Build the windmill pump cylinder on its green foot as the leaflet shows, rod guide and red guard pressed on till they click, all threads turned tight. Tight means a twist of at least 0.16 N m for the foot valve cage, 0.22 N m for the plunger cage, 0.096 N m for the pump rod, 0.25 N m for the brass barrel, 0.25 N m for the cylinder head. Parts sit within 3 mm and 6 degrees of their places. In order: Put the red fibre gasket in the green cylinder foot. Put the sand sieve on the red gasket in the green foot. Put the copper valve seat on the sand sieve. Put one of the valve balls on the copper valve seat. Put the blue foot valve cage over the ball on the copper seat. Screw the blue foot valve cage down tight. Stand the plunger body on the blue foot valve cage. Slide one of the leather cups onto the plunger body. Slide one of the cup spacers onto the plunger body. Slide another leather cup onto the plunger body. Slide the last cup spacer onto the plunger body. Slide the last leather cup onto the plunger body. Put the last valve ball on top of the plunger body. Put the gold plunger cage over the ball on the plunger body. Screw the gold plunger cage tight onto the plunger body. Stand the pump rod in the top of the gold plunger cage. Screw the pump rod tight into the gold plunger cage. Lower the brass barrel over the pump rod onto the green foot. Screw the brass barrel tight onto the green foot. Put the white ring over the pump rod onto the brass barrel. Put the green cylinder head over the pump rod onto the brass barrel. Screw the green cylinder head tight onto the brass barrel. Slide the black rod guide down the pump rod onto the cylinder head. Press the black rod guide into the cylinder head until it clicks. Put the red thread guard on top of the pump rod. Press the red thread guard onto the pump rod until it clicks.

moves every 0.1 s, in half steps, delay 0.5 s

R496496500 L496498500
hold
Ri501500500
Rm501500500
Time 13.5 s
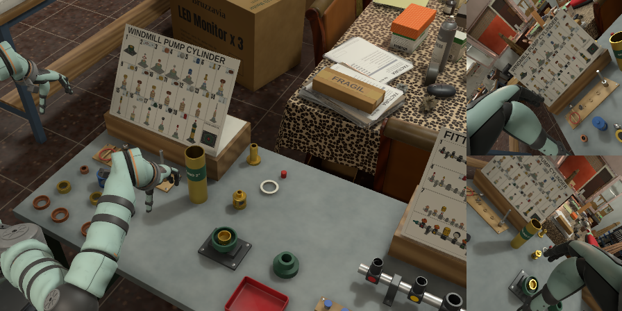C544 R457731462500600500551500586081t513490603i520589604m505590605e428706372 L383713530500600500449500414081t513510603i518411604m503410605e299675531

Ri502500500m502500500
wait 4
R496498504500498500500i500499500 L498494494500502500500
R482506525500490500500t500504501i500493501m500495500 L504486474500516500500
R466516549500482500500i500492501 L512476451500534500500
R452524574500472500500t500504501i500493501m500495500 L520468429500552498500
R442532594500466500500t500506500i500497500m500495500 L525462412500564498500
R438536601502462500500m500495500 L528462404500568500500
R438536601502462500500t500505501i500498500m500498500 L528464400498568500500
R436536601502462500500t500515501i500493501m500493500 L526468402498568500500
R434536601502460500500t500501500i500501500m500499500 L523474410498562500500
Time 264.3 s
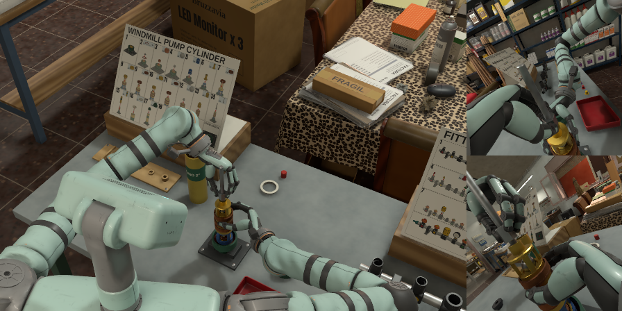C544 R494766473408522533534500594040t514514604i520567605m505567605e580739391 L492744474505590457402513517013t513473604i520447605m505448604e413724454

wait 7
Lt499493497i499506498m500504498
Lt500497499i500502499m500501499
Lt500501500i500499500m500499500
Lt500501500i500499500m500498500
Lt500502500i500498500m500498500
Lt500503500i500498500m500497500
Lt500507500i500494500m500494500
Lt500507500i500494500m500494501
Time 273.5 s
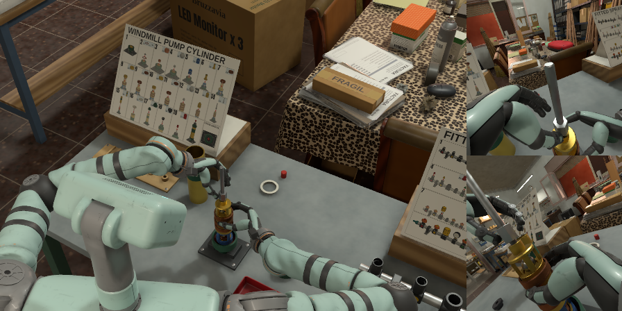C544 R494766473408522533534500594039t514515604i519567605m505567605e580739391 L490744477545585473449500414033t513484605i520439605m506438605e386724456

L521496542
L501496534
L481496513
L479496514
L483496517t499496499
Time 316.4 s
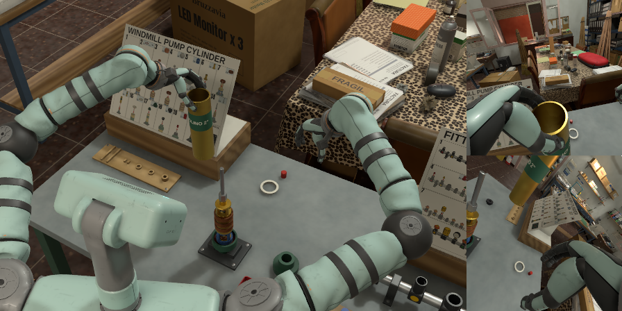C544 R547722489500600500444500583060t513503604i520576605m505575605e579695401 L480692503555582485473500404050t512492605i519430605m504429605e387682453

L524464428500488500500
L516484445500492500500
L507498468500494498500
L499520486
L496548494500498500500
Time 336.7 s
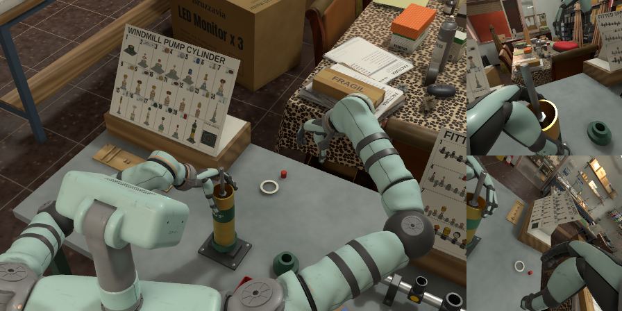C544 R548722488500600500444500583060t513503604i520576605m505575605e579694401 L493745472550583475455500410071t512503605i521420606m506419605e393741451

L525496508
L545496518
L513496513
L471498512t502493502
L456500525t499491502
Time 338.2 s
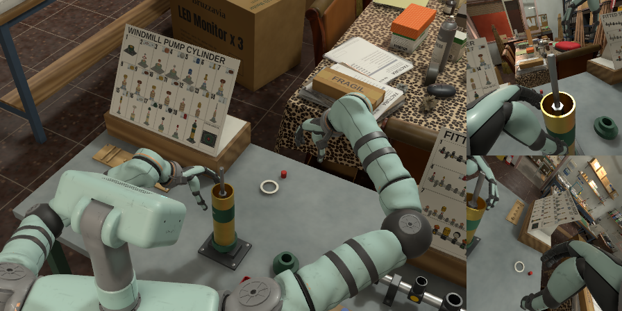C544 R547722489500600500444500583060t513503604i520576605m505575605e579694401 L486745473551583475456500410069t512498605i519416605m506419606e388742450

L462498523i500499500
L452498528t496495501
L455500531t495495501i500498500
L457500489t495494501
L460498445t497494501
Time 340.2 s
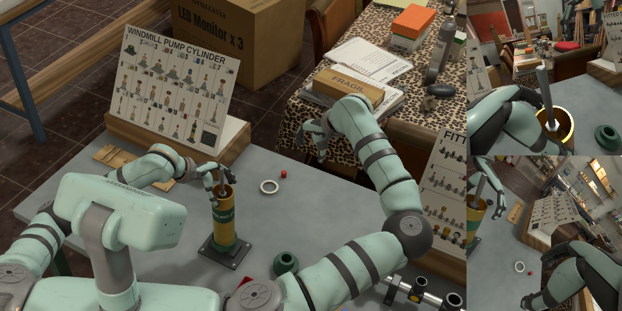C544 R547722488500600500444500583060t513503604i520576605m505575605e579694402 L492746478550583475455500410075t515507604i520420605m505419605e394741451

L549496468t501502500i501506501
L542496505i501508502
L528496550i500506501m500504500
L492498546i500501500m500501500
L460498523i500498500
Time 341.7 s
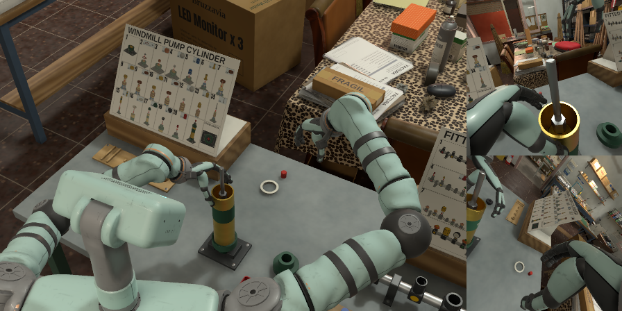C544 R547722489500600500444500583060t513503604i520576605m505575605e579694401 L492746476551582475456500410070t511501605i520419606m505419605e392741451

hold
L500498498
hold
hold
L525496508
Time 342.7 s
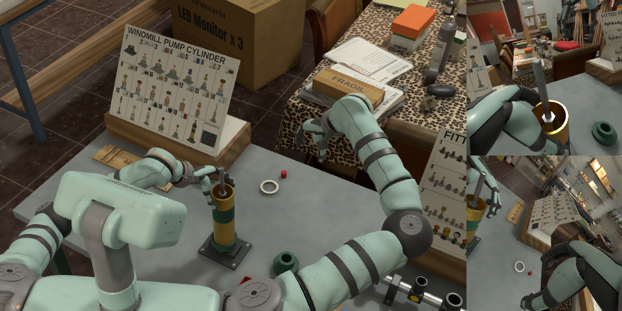C544 R547722488500600500444500583060t513503604i520576605m505575605e579694401 L492746474550583475455500410071t513503605i520419606m505419605e393742451

L453498490t497489502
L460496445t498490501
L496496446t500499500
L533496468t500503500
L549498470
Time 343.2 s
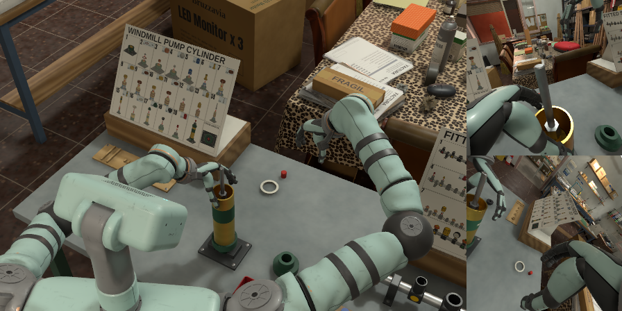C544 R547722488500600500444500583060t513503604i520576605m505575605e579694402 L493746478550583475455500410077t515508603i520419606m505419605e394741451

L547498470t500503499i501506501
L542496507i500508501
L528496550i500506501m500504501
L492496546i500501500m500501500
L460498523i500499500
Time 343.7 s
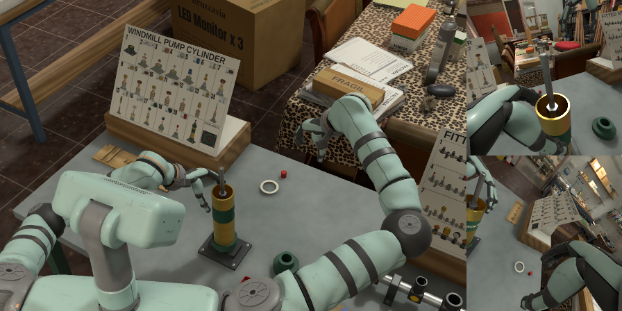C544 R547722489500600500444500583060t513503604i520576605m505575605e579694401 L489746472551583475456500410072t512500605i519414604m505417605e390742451

L451498530t496496501i500498500m500499500
L457500533t496496501m500499500
L457500491t496494501
L460498445t497493501e461520489
L494496445t500498500
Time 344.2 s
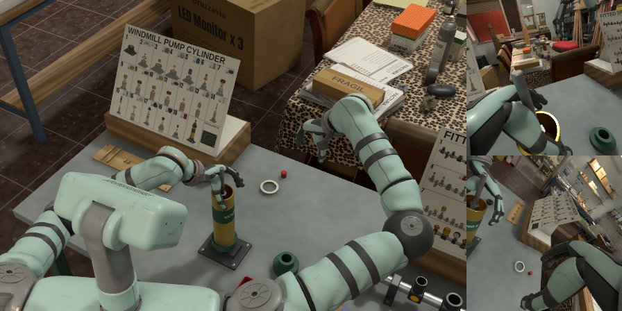C544 R547722488500600500444500583060t513503604i520576605m505575605e579694401 L498746475550583474455500411073t517506604i520421606m505420606e398740452

L533494466t501501500
L549496470
L547498470i501506501
L542496507i501507501m501504500
L530496551i500506501m501504500
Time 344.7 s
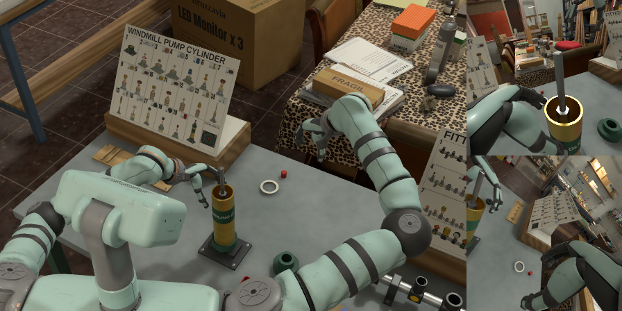C544 R547722489500600500444500583060t513503604i520576605m505575605e579694401 L486747475551582475456500410070t511501605i520419605m505419605e387742450

L495496544i500501500m500501500
L460498523i500499500
L451500530t496494501
L455500533t496493501
L457498489t497492501
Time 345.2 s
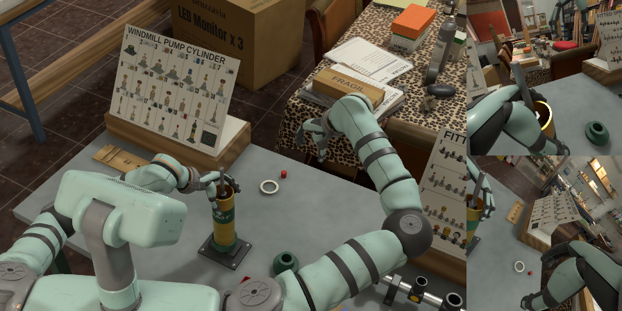C544 R547722489500600500444500583060t513503604i520576605m505575605e579694401 L497746471550583475456499410072t512502604i520419605m505418605e397741451

L460498443t498492501
L494496445t500499500
L533496468
L549498470t501502500
L547498470
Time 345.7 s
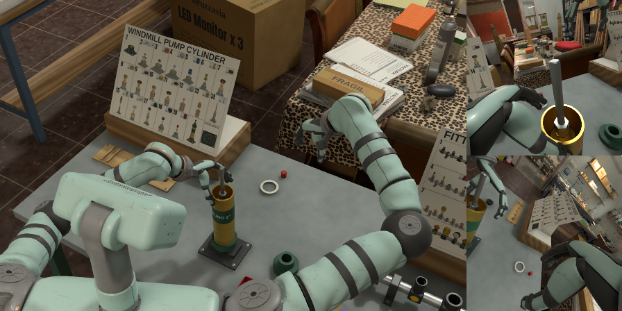C544 R547722489500600500444500583060t513503604i520576605m505575605e579694402 L490746480551582475456500410075t513507604i520420605m505419605e392741451

L542496507i501506501
L530494551i500506501m501504500
L495496544i500501500m500501500
L460498523e474510496
L451500530
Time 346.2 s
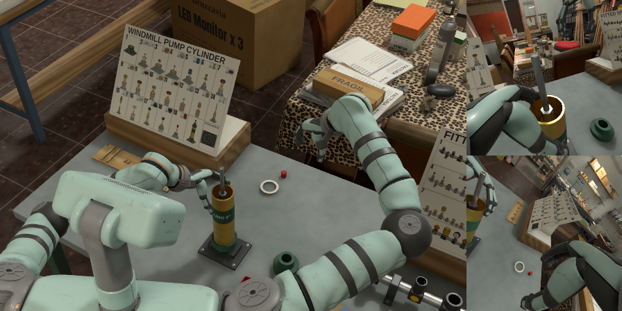C544 R547722489500600500444500583060t513503604i520576605m505575605e579694401 L492746471551583475456500410074t512501604i519414604m505416605e392742451

L461500533t495494501i500499500
L486500497t496493501
L509498459t497491501
L511496461t500494501
L501496482t501499500
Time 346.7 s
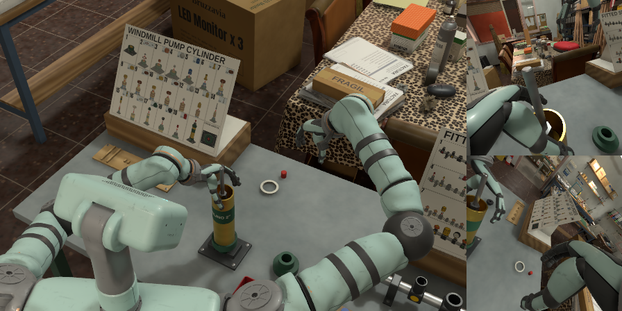C544 R547721488500600500444500583060t513503604i520576605m505575605e579694401 L495746476550583475456500410075t516507604i520420605m505419605e395740452

Lt502502500
hold
Lt501502500
L498496498
Lt500494500i500507500m500506500
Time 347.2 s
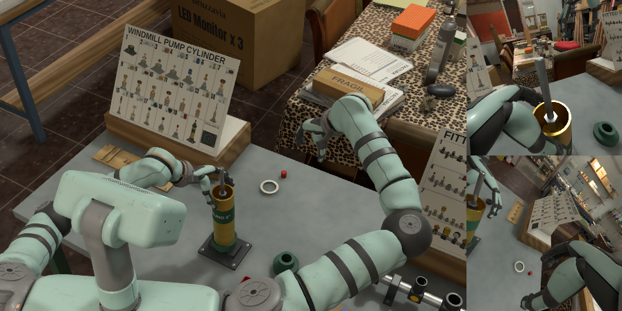C544 R547722489500600500444500583060t513503604i520576605m505575605e579694401 L492747475550583475456500410068t511500604i520419605m505419605e393741451

Lt500488500i500512500m500511500
Lt500488500i500513500m500512500
Lt500489500i500506500m500511500
Lt500499500i500501500m501500500
Lt500491500i499505500m500503499
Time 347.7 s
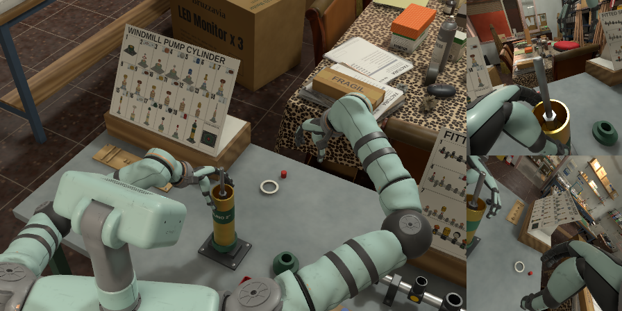C544 R547722489500600500444500583060t513503604i520576605m505575605e579694401 L492747474550583475455500410070t513502604i520419605m505419605e392741451

Lt501481498i499509499m500507498
Lt501475496i499512499m499511498
L498498500500516500500i499512499
L500498502500546500500t501476496i499514499m500512498
L502498504500564500500
L502496504500570500500t497476496i499514499e536486507
L504496500500572500500
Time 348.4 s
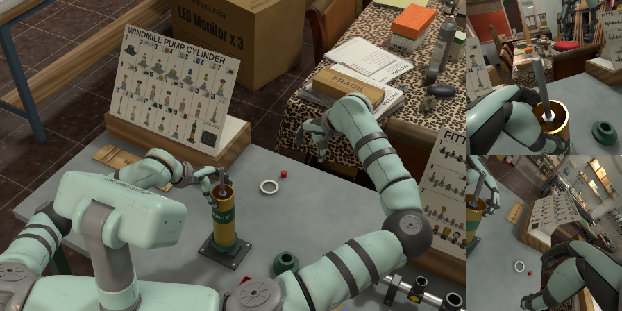C544 R547722488500600500444500583060t513503604i520576605m505575605e579694401 L492747474550583475455500410052t513493605i520429605m505429605e392741451

L508496497500574500500
L509496493500576500500t493475496m501508500
L509496489500576500500
L505496490500558500500
L501496492500528500500t493475496m502509499
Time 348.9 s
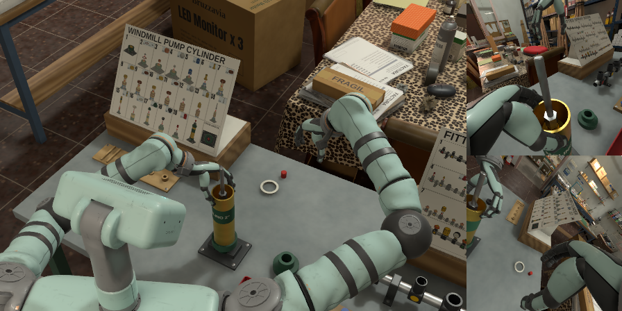C544 R547722489500600500444500583060t513503604i520576605m505575605e579694401 L492747475535583456423499437050t517492605i520429605m504431604e396739452

hold
L496496500502504500500t492474495i500511499
hold
L496496498
Lt490474495i500512499
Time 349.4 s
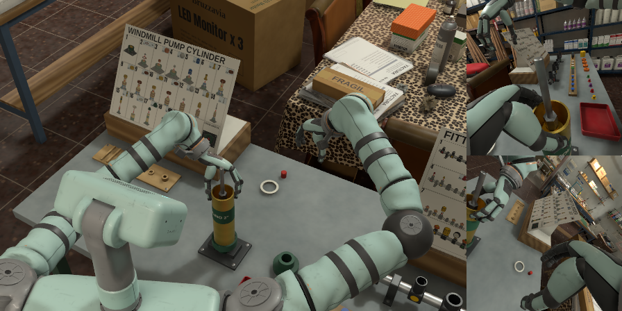C544 R547722488500600500444500583060t513503604i520576605m505575605e579694401 L493747475503582443400500495050t517493605i519430605m504431605e415728453

hold
Lt494487499i500506500m501505500
Lt501500500i499500500m500501500
Lt503501500i500499500m500499500
Lt502502500i500499500m500499500
Lt501502500i500498500m500498500
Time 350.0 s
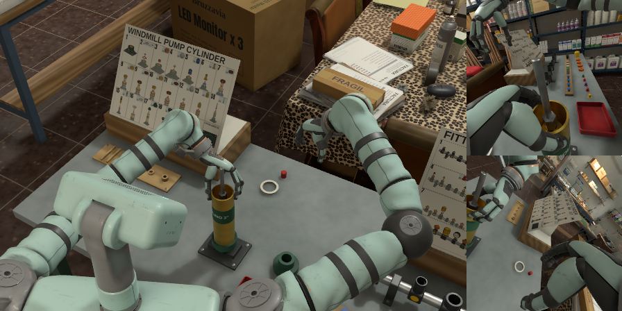C544 R547722488500600500444500583060t513503604i520576605m505575605e579694401 L493747474502583444400501498050t516493605i520430605m505431605e416727453

Lt501502500i500498500m500497500
Lt499504500i500495500m500493500
Lt498502500m500495500
Lt497501500m501497500
hold
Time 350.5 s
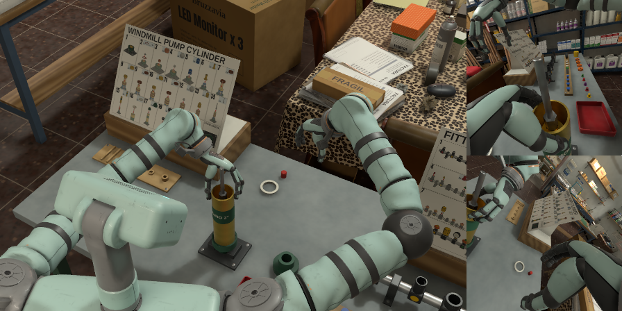C544 R547722489500600500444500583060t513503604i520576605m505575605e579694401 L493747475501583444400500499055t516496605i520428606m505429606e416726453

hold
hold
hold
hold
Lt499500500
L494496496
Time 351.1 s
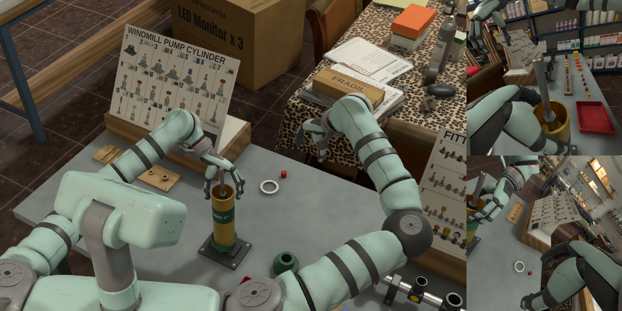C544 R547722488500600500444500583060t513503604i520576605m505575605e579694401 L493747475501583444400500499063t513499605i520423606m506423606e416726453

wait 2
L498496498
L498496498500494500500
L494498498500460500500
L490498497500422502500
L487498493500408500500e402556494
L487496491500406498500e421542490
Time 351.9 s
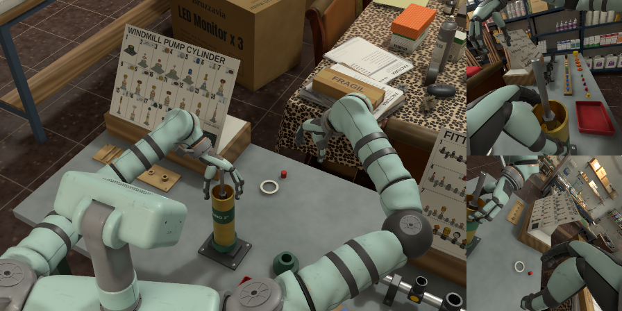C544 R547722488500600500444500583060t513503604i520576605m505575605e579694401 L493747475501583444400500499063t513499605i520423606m506423606e416727453

L493496489500406498500e444522492
L497498490500412498500e472510496
L498496494500446496500e490504497
L498496498500482498500
hold
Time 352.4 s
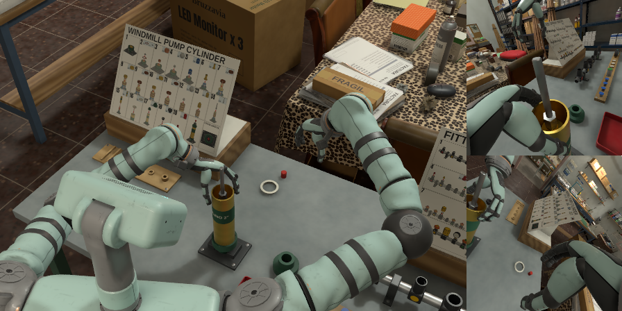C544 R547722489500600500444500583060t513503604i520576605m505575605e579694401 L492747475526583451412499452063t513499605i520423606m506423606e399736453

L496498500
hold
hold
Lt500496500i500505500m500505500
Lt500491500i500510500m500511500
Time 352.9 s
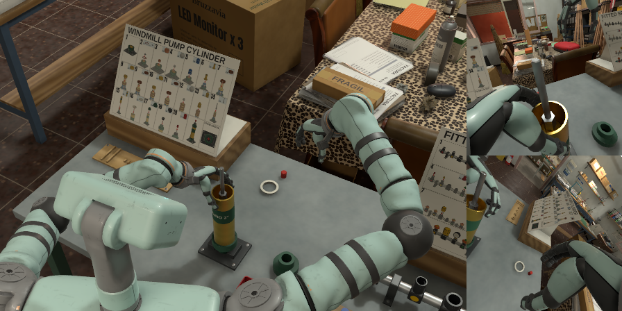C544 R547722488500600500444500583060t513503604i520576605m505575605e579694401 L492746474551582475456500410063t513499605i520423606m506423606e391739452

Lt500490500i500511500m500512500
Lt500491500i500499500m500500499
Lt500494500i500502500m500503499
Lt501485499i499506500m499507498
Lt501478497i499512499m499512498
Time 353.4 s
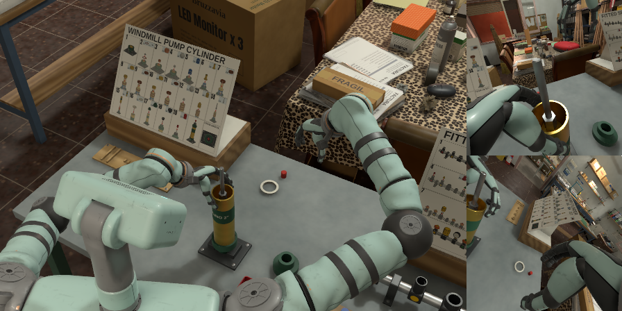C544 R547722488500600500444500583060t513503604i520576605m505575605e579694401 L492746474551583475456500410059t513497605i520426606m506425606e391739452

Lt501479497
L498498500500516500500t501478496i499513498m500514497
L500498502500546502500
L502498502500564502500
L502496504498570500500t496477496m501512498e534492505
L500494504498574498500
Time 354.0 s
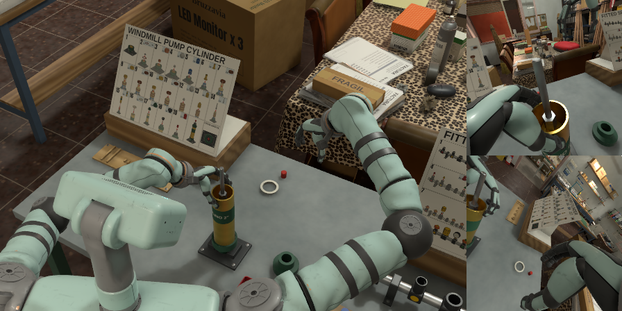C544 R547722488500600500444500583060t513503604i520576605m505575605e579694401 L492746474551583475456500410051t513492605i520429606m505429605e391739452

L500494502498574498500t489477496i500510499m501510499
L502494502498574500500
L502494500500574500500t489477496
L502494496500560498500
L501494490500530498500t492478496i501513499m502510499
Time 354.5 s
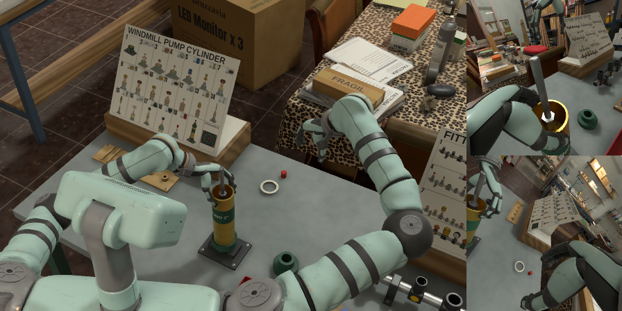C544 R547722488500600500444500583060t513503604i520576605m505575605e579694401 L493747474535583457423499436050t521493605i519431605m504431604e395737453

L499494486502510500500
L497494484
hold
hold
L496496494500500500500
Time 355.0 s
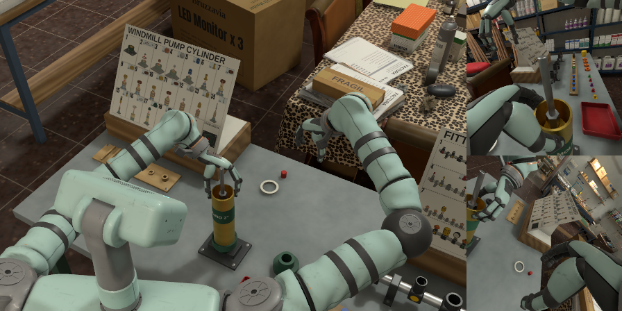C544 R547722489500600500444500583060t513503604i520576605m505575605e579694401 L493747476503582443400500494048t512491604i519429605m504432604e414726454

hold
hold
hold
L496496496500500500500
Lt498479497
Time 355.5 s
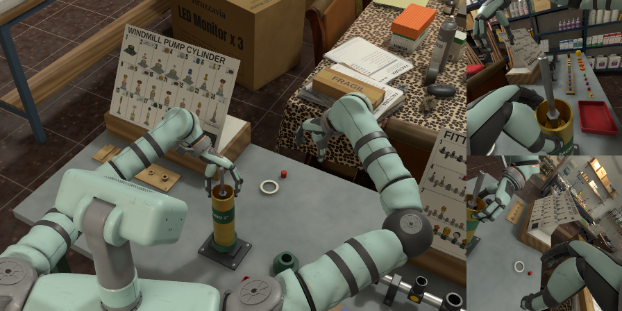C544 R547722489500600500444500583060t513503604i520576605m505575605e579694401 L493747476502583444400500497048t511491604i519429605m504432605e415726454

hold
L496496494t504482497i499514499
hold
L496496496500500500500
Lt505482498
